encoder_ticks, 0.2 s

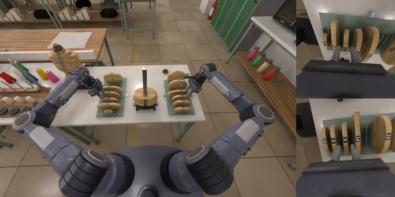R joints 55 76 83 81 100 -87 -65, 532 -296 121, 0 26 -97, 100 -1 0, 31. L joints 55 77 83 81 100 -87 -66, 533 297 116, 0 -25 -97, 100 0 0, 31. Torso joints 532. Base. Camera 45 -2 786, 56 -2 -83, -3 -100 0
2676,2912,2987,2971,3190,1057,1309,31,2678,2920,2988,2969,3181,1057,1300,31,532,0,0,2048

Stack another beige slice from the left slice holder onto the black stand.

2671,2932,2968,2976,3175,1077,1312,31,2678,2920,2988,2969,3181,1057,1300,31,532,0,0,2048
